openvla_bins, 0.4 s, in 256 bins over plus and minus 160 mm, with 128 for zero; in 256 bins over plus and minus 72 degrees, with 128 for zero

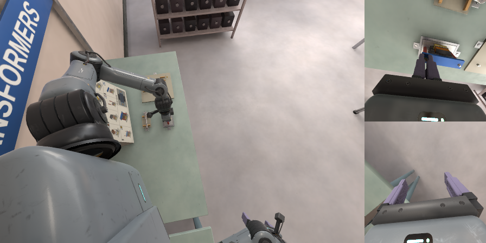R 341 462 658, 9 16 98, 94 30 -13, 94. L -96 -17 892, 0 36 93, -19 -92 35, 9. Base. Head 62 69. Camera 923, 0 -36 -93

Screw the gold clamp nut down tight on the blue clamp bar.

128 128 128 128 128 128 255 128 128 128 128 158 204 18 128 128 128 128 128
